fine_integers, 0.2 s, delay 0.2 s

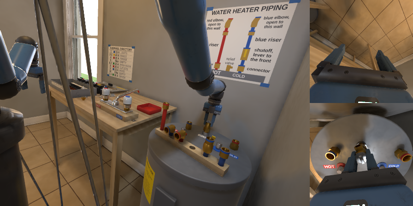R 571 -553 76, 0 0 -100, -41 -91 0, 29. L 475 430 160, 10 6 -99, 0 100 6, 94. Camera -224 -239 387, 96 3 -28, 7 -99 13
57083,-55256,7617,30692,-6623,-13,2863,47487,42961,15996,-10,30351,859,9400

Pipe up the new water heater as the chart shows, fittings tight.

57115,-55244,7682,30676,-6680,-16,6263,47500,42972,15987,-26,30351,852,9400
